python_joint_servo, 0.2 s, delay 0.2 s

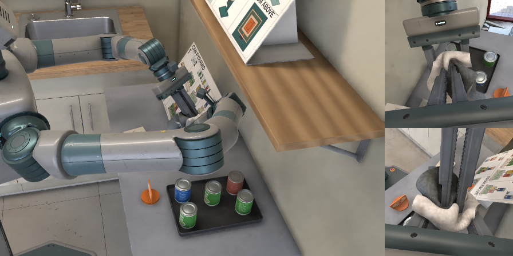R joints -67 138 54 98 -33 49 -86, 605 -128 255, -10 64 -76, 94 31 14, 57. L joints 76 14 -64 109 -118 78 14, 605 -145 308, 34 -57 -74, -93 -33 -17, 10. Torso joints 777. Base. Camera 7 -1086 1225, 40 64 -65, 87 -49 6
right.servo_j([-1.162, 2.414, 0.944, 1.704, -0.569, 0.856, -1.503])
right.gripper.move(0.057)
left.servo_j([1.327, 0.237, -1.125, 1.905, -2.055, 1.370, 0.244])
left.gripper.move(0.010)
torso.move(0.777)
base.move(0.000, 0.000, 0.000)

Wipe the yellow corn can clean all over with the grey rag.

right.servo_j([-1.159, 2.414, 0.948, 1.710, -0.580, 0.856, -1.523])
right.gripper.move(0.047)
left.servo_j([1.327, 0.252, -1.120, 1.923, -2.053, 1.374, 0.248])
left.gripper.move(0.006)
